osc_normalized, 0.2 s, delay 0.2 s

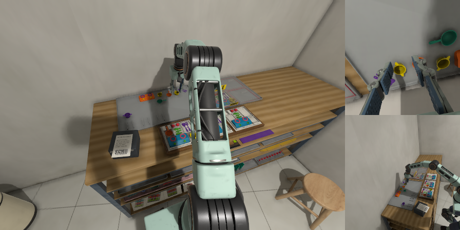R 715 -170 75, 22 -1 -97, 4 100 -1, 45. Base. Camera -3 108 602, 67 -23 -70, -33 -94 0

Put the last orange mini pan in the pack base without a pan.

[0.067, 0.050, -0.044, 0.000, 0.000, 0.000, 0.34, 0.000, 0.000, 0.000]
